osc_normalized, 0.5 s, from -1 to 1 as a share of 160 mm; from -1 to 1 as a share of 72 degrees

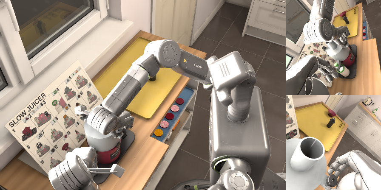R 435 8 1021, 0 -1 -100, -32 -95 1, 24, tips 14 27 124, 24 66 126, 6 66 126, -10 43 56, -22 42 51. L 461 262 1152, 0 -1 -100, -20 98 -1, 32, tips 15 -23 124, 24 -70 125, 6 -70 125, -10 -40 66, -22 -39 59. Base. Camera 261 667 1957, 9 -67 -74, -99 -13 0

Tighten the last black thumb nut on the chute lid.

[0.001, 0.005, 0.003, 0.000, 0.004, 0.790, 0.27, 0.000, -0.025, 0.000, -0.006, 0.023, 0.000, 0.000, 0.030, 0.001, 0.003, -0.015, 0.047, 0.004, -0.020, 0.043, 0.001, -0.002, 0.000, 0.000, 0.000, 0.000, 0.33, 0.000, 0.000, 0.000, 0.000, 0.000, 0.000, 0.000, 0.000, 0.000, 0.000, 0.000, 0.000, 0.000, 0.000, 0.000, 0.000, 0.000, 0.000]
